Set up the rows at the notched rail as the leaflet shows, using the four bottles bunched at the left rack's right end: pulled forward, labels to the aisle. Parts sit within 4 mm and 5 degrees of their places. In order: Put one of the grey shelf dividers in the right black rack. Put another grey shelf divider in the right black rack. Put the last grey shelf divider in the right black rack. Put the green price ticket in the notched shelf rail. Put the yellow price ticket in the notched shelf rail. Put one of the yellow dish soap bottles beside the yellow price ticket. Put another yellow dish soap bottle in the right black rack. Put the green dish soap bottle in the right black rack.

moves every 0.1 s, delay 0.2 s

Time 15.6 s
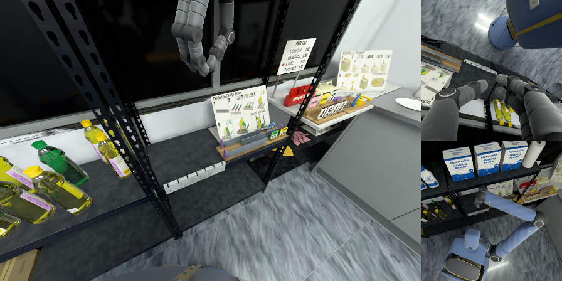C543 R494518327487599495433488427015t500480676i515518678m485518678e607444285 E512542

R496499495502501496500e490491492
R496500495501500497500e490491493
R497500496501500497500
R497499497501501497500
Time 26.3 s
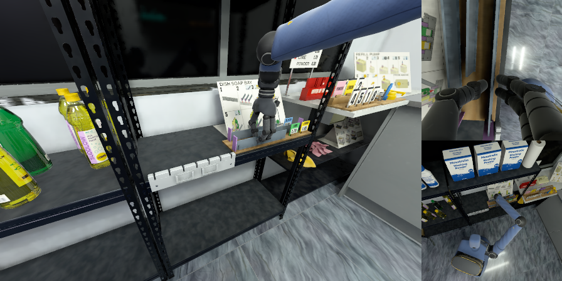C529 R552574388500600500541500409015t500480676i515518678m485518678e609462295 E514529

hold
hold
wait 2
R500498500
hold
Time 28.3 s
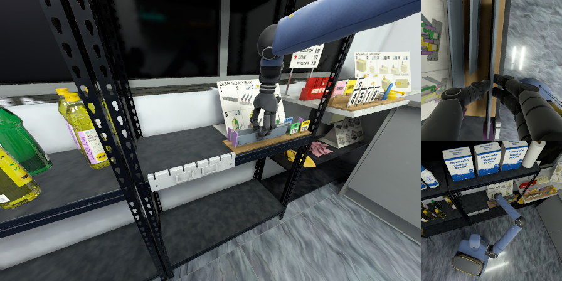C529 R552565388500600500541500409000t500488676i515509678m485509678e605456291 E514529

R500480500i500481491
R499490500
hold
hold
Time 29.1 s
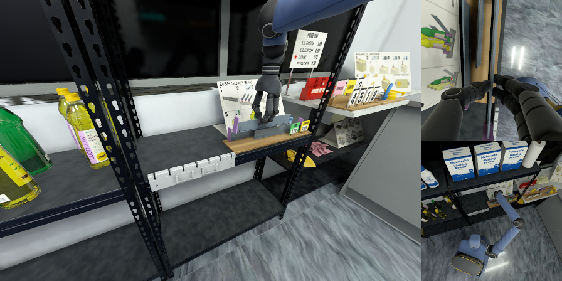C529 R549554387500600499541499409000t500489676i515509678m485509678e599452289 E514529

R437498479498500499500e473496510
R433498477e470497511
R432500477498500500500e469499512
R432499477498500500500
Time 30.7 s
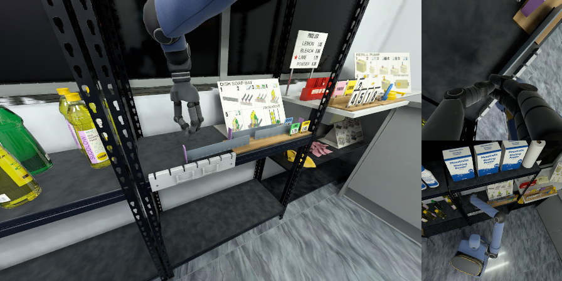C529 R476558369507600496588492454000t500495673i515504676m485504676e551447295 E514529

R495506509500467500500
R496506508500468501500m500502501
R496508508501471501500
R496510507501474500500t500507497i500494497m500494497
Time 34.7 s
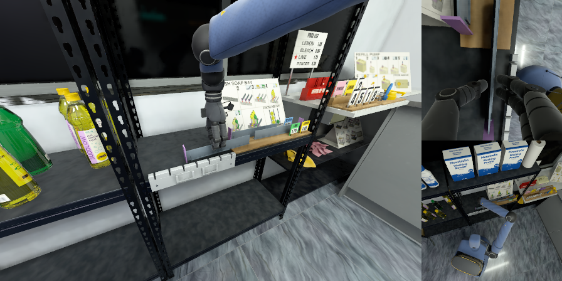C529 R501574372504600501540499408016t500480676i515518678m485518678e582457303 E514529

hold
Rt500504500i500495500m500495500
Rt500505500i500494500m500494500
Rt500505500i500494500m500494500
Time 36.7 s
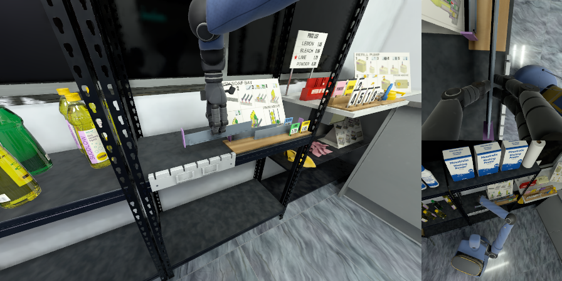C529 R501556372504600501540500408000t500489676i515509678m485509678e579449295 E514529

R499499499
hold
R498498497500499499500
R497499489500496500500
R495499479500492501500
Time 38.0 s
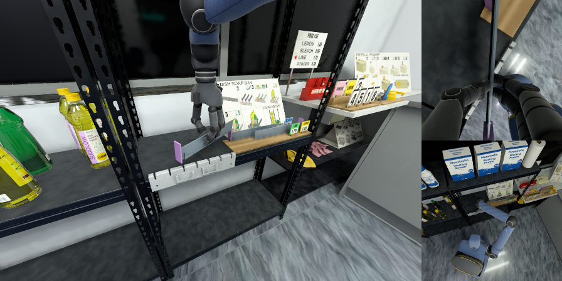C529 R491557357500600502584501446000t500489676i515509678m485509678e579446289 E514529

R478507521500470500500e471501508
R477508523500470500500e468501508
R477507524501470501500e468502508
R478508524501470501500
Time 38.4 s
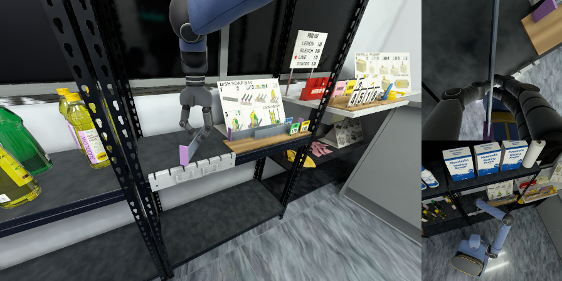C529 R483560364499600500599501483000t500489676i515509678m485509678e570446292 E514529

R481508521501473501500
R484510517501478500500
R489513511501486500500
R493515505501492500500
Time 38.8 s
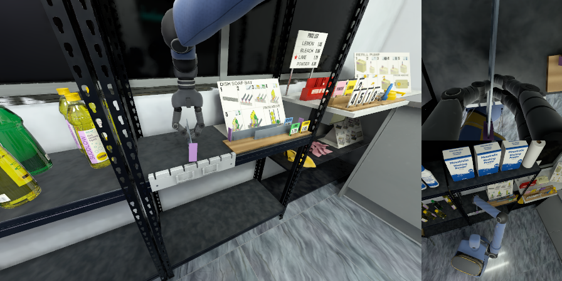C529 R474564375498600499595502530000t500489676i515509678m485509678e553447296 E514529

R498510502
hold
hold
hold
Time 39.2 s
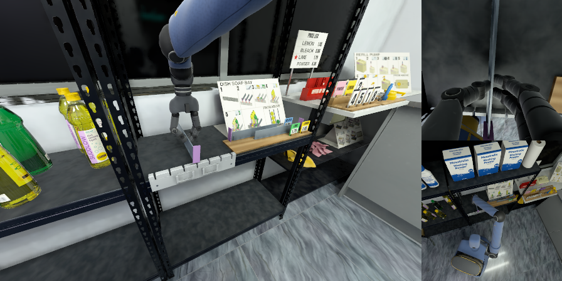C529 R471570377499600499592501540000t500489676i515509678m485509678e551449298 E514529

R499501499502499497500
R498504499504499494500
R497508499503499494500
R498511499
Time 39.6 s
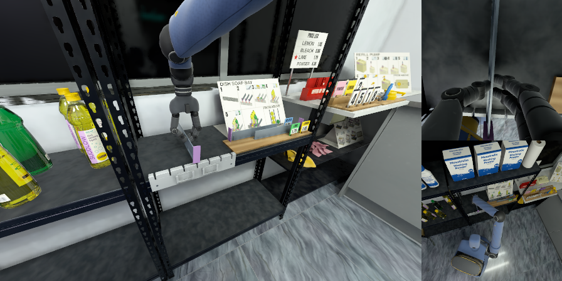C529 R471570377501600502591498541000t500489676i515509678m485509678e547448296 E514529

R500513500
R500512499
R499507498
hold
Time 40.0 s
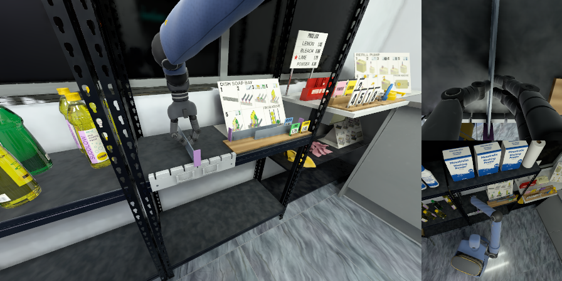C529 R471575377505600503591494541000t500489676i515509678m485509678e545450298 E514529

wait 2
Rt500517492i500486494m500486494
Rt500506497i500495498m500495498
Rt500499500i500501500m500501500
Rt500498500i500502500m500502500
Rt500497500i500503500m500503500
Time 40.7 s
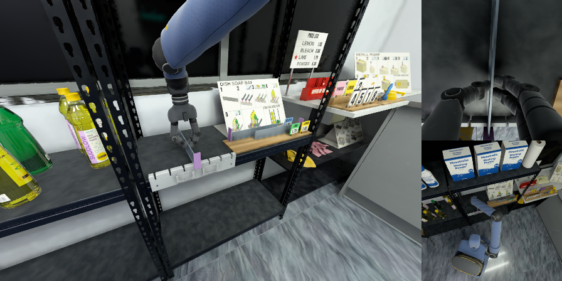C529 R471577377505600503591494541000t500487676i515510678m485510678e545450298 E514529

Rt500496500i500504500m500504500
Rt500494500i500506500m500506500
Rt500496500
hold
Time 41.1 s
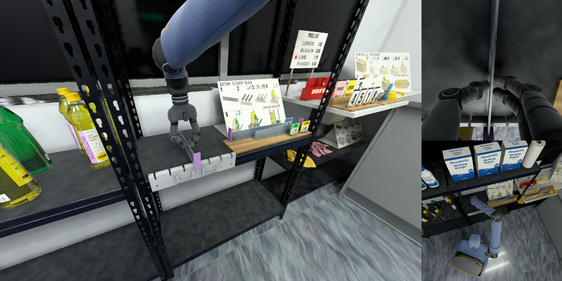C529 R471577377505600503591494541009t500483676i515515678m485515678e545450298 E514529

hold
R500497499
R500488499
R500477500
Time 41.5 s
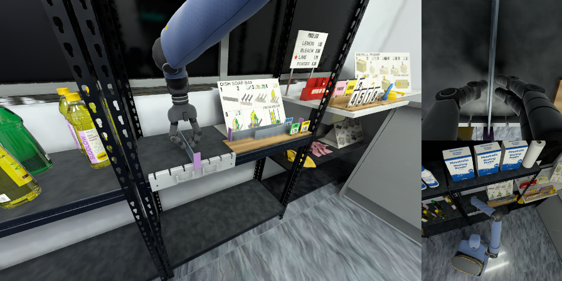C529 R471576377505600503591494541014t500481676i515518678m485518678e545450298 E514529

R500465500500501500500
R503459500
R512463503500505500500
R523473507500509500500
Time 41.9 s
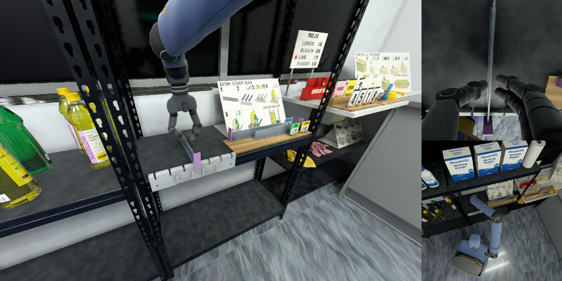C529 R472563377505600503591494540014t500481676i515518678m485518678e545445292 E514529

R538486513500515500500
R550494517500520500500
R559498520500523500500
R562499520500524500500
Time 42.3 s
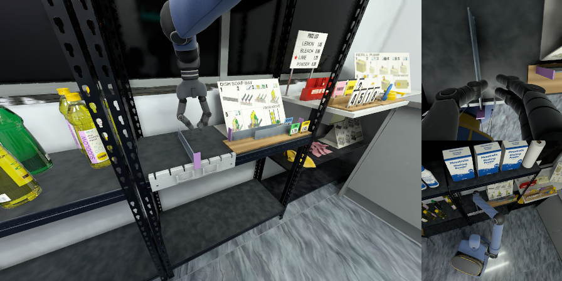C529 R487556382505600503598495520014t500481676i515518678m485518678e554444291 E514529

R563499520500525500500
R564499520500526500500
R563499520500525500500
R563499520500525500500e537516513
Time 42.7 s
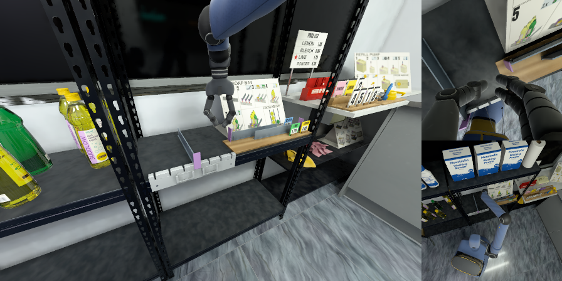C529 R514556391504600501599496484014t500481676i515518678m485518678e569446293 E514529

R562499521501525500500e536518514
R563499521501525500500e537522516
R563499520500525499500e532522514
R563499520500525499500
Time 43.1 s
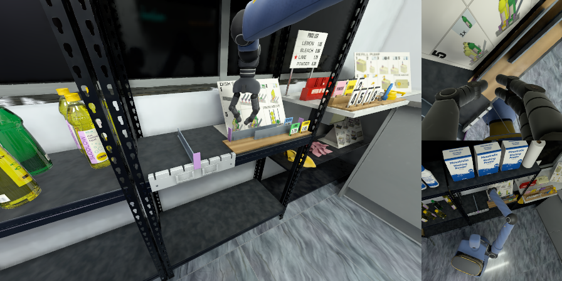C529 R537556399502600500588498453014t500481676i515518678m485518678e582451296 E514529

R562498521500525499500
R561498520501525500500
R559499519501524500500
R555501517500522499500
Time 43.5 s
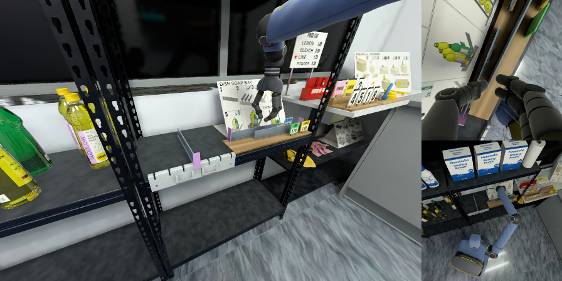C529 R568556409501600499562499421014t500481676i515518678m485518678e597460300 E514529

R541507514500517499500
R528515510501512499500
R515519505501506499500
R505518502
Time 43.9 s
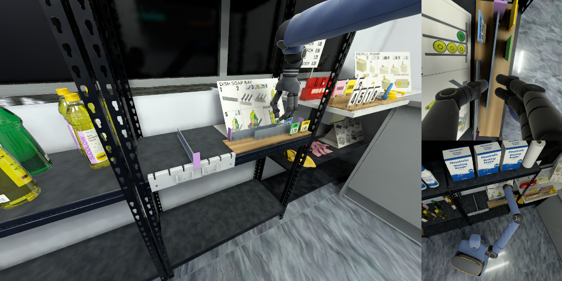C529 R587560415500600499539499408014t500481676i515518678m485518678e603467304 E514529

R499510500
hold
R499498499
hold
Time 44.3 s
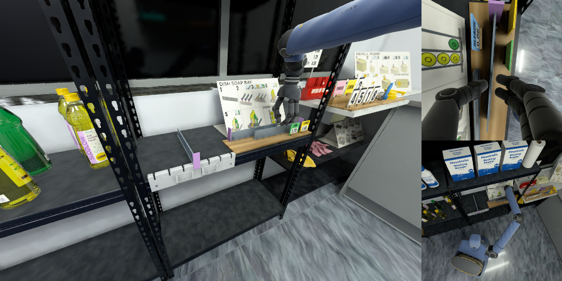C529 R588565415500600499538499407014t500481676i515518678m485518678e605469305 E514529

R499500499500501500500
R497505499
R496511499
R497514499
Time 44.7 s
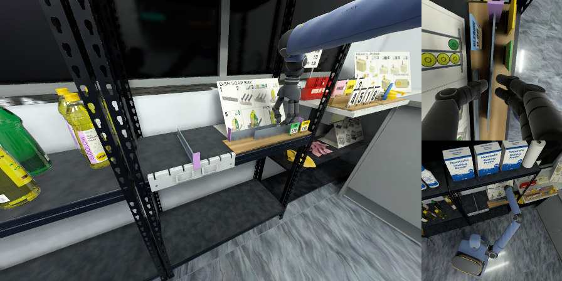C529 R588566415500600499537499407014t500481676i515518678m485518678e606470305 E514529

R498515499
R499513499
R499511499
R499506499
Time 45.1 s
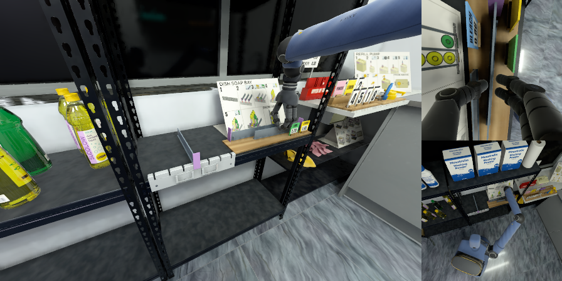C529 R587573415501600499537499407014t500481676i515518678m485518678e609473306 E514529

hold
hold
hold
Rt500504501i500494500m500495500
hold
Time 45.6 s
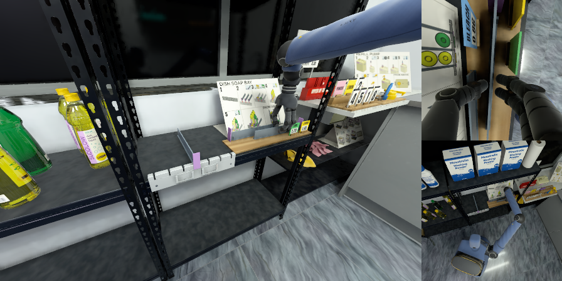C529 R587575415500600499537499407014t500481676i515518678m485518678e610474307 E514529

Rt500505500i500494500m500495500
Rt500506500i500494500m500494500
Rt500506500i500494500m500495500
Rt500501500i500499500m500495500
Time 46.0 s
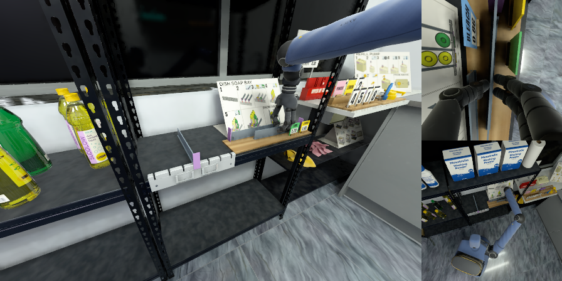C529 R587575415500600499537499407003t500486677i515511679m485512678e610474307 E514529

Rt500508496i500493497m500494497
Rt500517491i500486493m500487494
Rt500524487i500481491m500483491
Ri500482491
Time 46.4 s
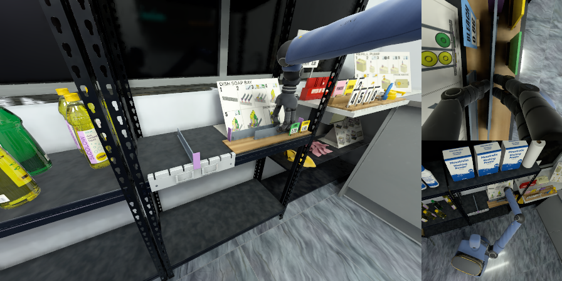C529 R587575415500600499537499407000t500488677i515509678m485509678e610474307 E514529

R499492500t500523488i500481491m500482492
R499481500
R499468499m500483492e485487497
R499458499
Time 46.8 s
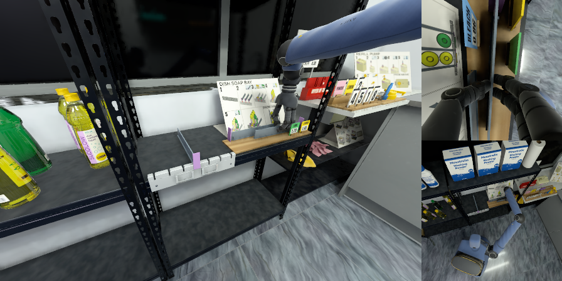C529 R587572415500600499537499407000t500489676i515509678m485509678e608472306 E514529

R499458499
R498467499
R499479500
hold
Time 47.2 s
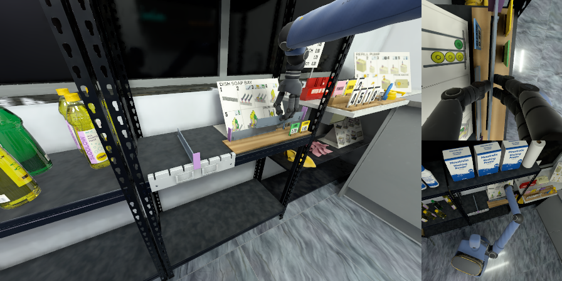C529 R587556415500600499537499407000t500489676i515509678m485509678e601465304 E514529

hold
hold
R489498494500501500500
R478498489500502499500
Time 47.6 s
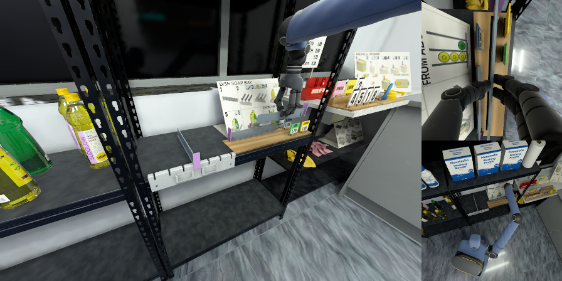C529 R587554415500600499537499407000t500489676i515509678m485509678e599465304 E514529

R464498483499503499500
R452498478498504500500e493494496
R444498475498504500500e486487492
R440498473498505500500e484488494
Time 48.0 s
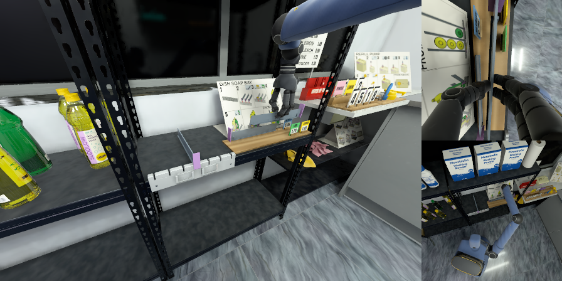C529 R574554409501600498533498406000t500489676i515509678m485509678e599462301 E514529

R437498472498507500500e487494499
R437500473498509500500e487497502
R437499475499511500500e481492500
R437498477499514501500e480494502
